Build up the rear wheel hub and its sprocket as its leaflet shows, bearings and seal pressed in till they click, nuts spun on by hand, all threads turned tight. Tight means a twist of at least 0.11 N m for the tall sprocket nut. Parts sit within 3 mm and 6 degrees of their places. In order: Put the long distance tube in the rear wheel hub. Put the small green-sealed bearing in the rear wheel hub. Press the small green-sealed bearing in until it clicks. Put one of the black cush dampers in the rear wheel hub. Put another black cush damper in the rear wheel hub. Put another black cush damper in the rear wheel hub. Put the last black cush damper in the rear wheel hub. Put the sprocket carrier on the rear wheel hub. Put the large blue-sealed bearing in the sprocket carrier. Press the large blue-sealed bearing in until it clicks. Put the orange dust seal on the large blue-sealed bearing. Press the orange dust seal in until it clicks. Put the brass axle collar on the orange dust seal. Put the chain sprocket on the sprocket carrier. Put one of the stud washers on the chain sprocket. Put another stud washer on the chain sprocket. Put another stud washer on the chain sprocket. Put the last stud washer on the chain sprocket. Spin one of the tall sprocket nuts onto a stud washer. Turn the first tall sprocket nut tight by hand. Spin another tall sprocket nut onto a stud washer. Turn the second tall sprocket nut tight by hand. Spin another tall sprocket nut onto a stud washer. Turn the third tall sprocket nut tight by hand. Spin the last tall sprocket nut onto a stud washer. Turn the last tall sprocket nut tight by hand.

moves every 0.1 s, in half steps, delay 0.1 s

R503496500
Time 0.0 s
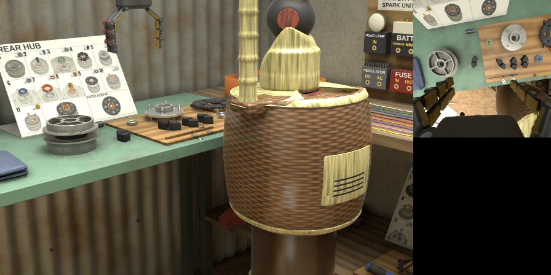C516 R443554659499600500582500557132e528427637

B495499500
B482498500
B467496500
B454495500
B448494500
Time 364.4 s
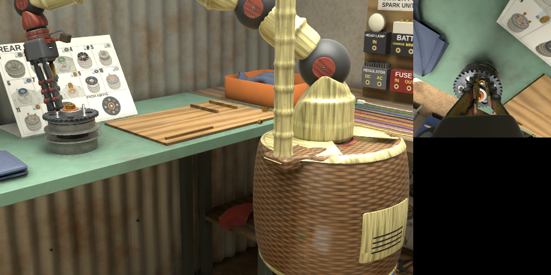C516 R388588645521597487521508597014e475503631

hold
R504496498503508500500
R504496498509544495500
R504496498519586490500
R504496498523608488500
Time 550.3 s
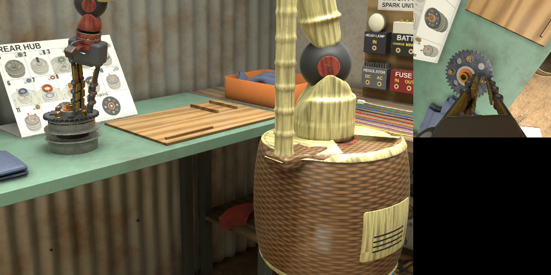C516 R410586630484597517596520480021e514468613

R503504500518400478500
R503504500518400478500
R501502498518402478500
R503500497515408479488
R503498497510440485500
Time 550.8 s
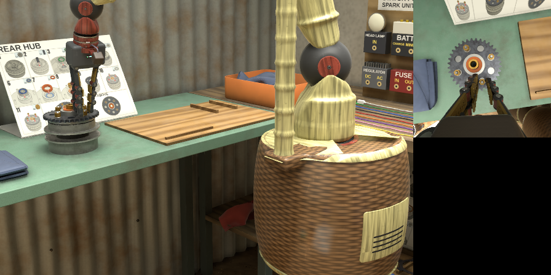C516 R410587630487597520572495570021e511469612

R503498500
hold
hold
R504498501500500500500
hold
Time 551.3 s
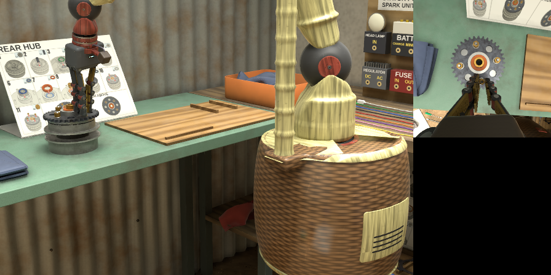C516 R410587630488597520564492577014e511469612

hold
R503496500500504500500
R503496500499518504490
R503496500496534507500
R503496500494544511500
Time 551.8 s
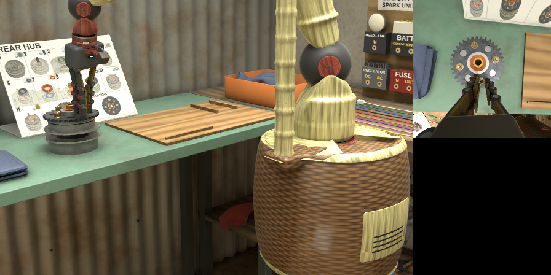C516 R410587630488597521573495569013e511469612

R503498500494544511500
R503498500494544511500
R503496500495546509500
R503496500495546509500
R503496500495542509500
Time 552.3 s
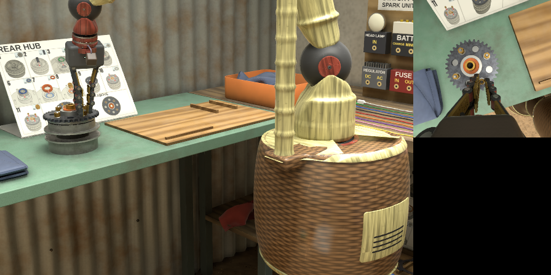C516 R410587630488597520592503538013e511469612

R503496500496526507500
hold
hold
R503496500500502500510
R503496500500502500508
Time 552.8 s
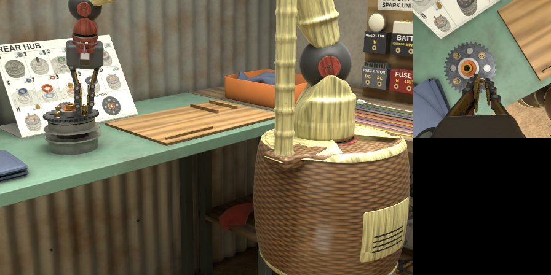C516 R410587630488597520597507523012e511469612

hold
hold
hold
hold
hold
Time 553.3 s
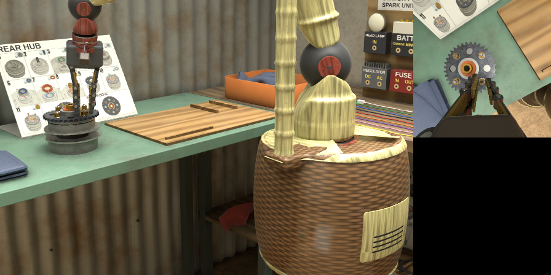C516 R410587630488597520597507523021e511469612

hold
R503492500503470497500
R503490500504442493500
R504490501505428491500
R504494501505428494500
R503498500505428494500
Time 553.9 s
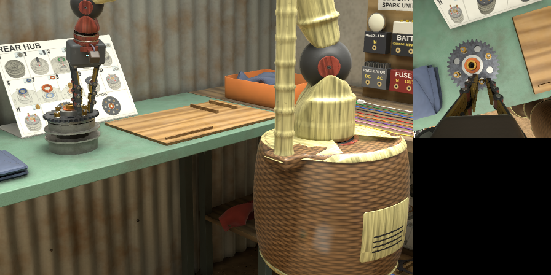C516 R410587630485597518581502559021e513468613

R503502500508430494500
R503502500508430494500
R504500501507434495487
R504496501504456498500
R504498501
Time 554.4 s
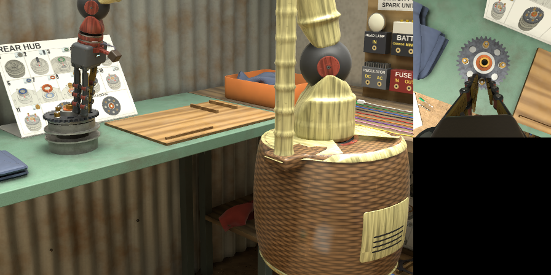C516 R410587630481597513533494594021e515467614

hold
hold
hold
hold
hold
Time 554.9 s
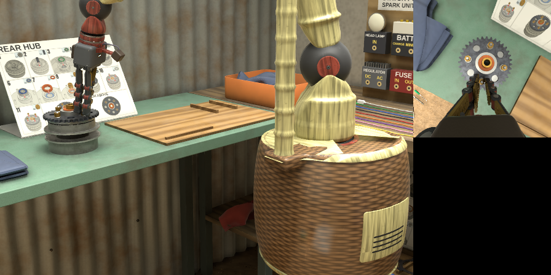C516 R410588631480597513530494595013e515467614

R503496500500504500500
R503496500496520502500
R503496500493538505500
R503496500491550508500
R503496500491552508500
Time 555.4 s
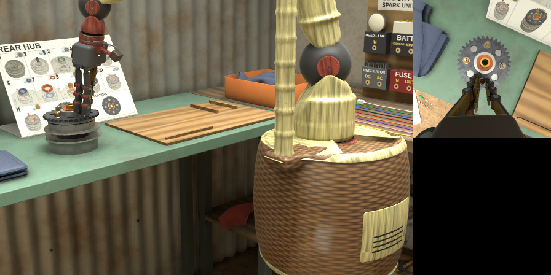C516 R410588630481597513546497589013e515467614

R503496500489550507500
R504496501489548507500
R504496501493532505500
hold
hold
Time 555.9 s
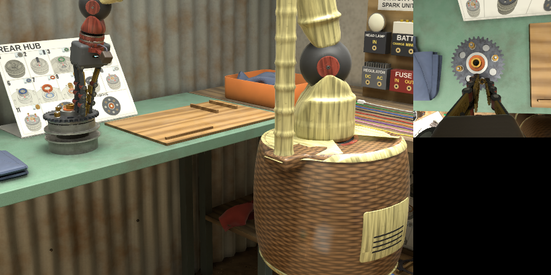C516 R410588630480597513575507566013e515467614

hold
R504496501502502501510
R503496503502500501507
R503496503500500500500
hold
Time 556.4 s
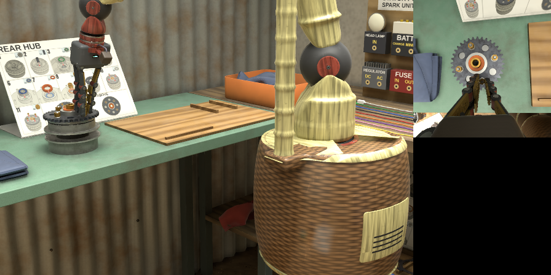C516 R410588630480597513575506566016e515467614

R503496500
hold
hold
hold
hold
R508466499498494499539
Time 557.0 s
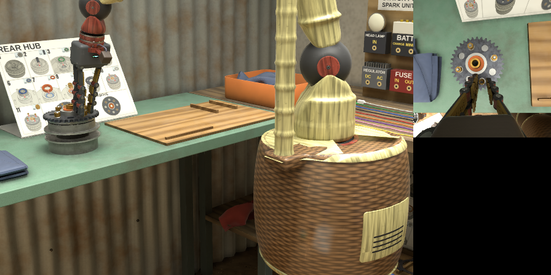C516 R410588630480597513575506566021e515467614

R515434497497482495500
R527412496495460488500
R539414494493440481500
R546416491492430475500
R549420491495430475500
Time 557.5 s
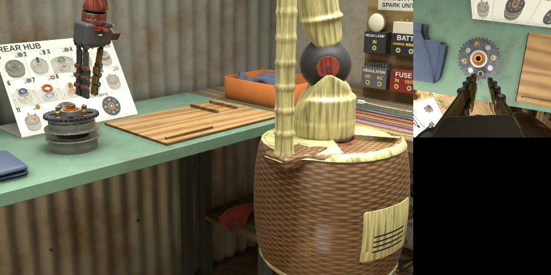C516 R415573630485599505556504583032e521462615

R549430491498444477500
R543442492500462484500
R528464495499480492500
R514484499
hold
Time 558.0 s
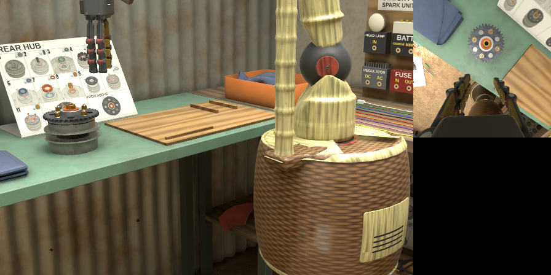C516 R426557628500600500516500599060e526459615

hold
hold
hold
hold
R504496498
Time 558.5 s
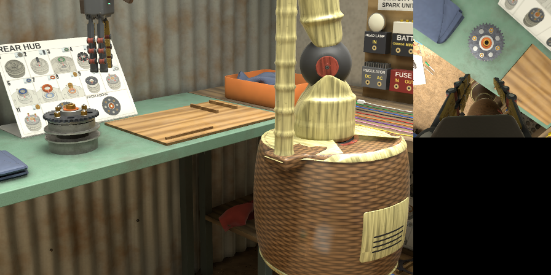C516 R426558628500600500517500599060e526459615

R504496498
hold
hold
hold
hold
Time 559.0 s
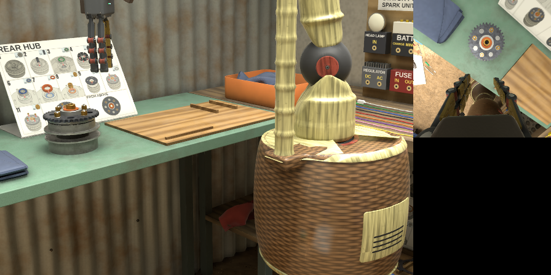C516 R426558628500600500517500599060e526459615

hold
hold
hold
hold
hold
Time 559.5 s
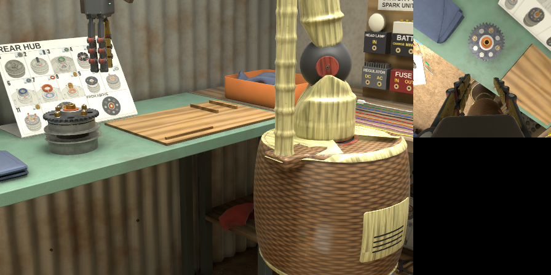C516 R426558628500600500517500599060e526459615

done
